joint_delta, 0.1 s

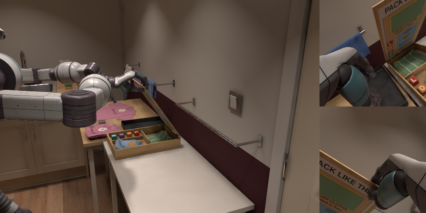R joints 110 15 -92 107 0 -79 91, 785 213 1178, 74 17 -66, 64 15 75, 0, tips 23 54 149, 30 75 153, 6 75 154. L joints 9 78 16 118 57 -53 37, 648 509 1042, 22 -5 -97, -97 -8 -21, 42, tips 21 -27 153, 30 -89 155, 6 -89 155. Torso joints 476. Base. Camera 693 -1214 1543, 12 94 -31, 99 -13 -1

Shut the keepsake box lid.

R491504493520484483507503t499495502i500501499m500498499 L500500500500500500500499t500500500i500500500m500500500 B500500500
